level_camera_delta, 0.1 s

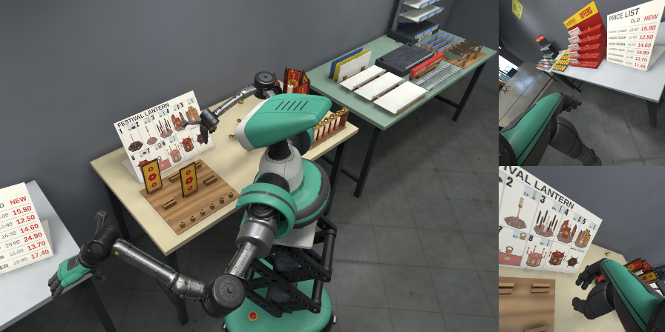R -165 1117 1326, 0 100 4, -19 -4 98, 21, tips 15 28 124, 24 65 125, 7 65 125, -10 40 66, -21 39 59. L -440 993 550, -1 100 0, 98 1 20, 96, tips 15 12 123, 21 -106 124, 4 -106 125, -13 -107 122, -28 -104 102. Base. Camera 1323, 2 69 72, 100 -3 0

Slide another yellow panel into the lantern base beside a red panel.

R483496466500486500500t500500500i500499500r500500500l500500500 L500500500 B500500500
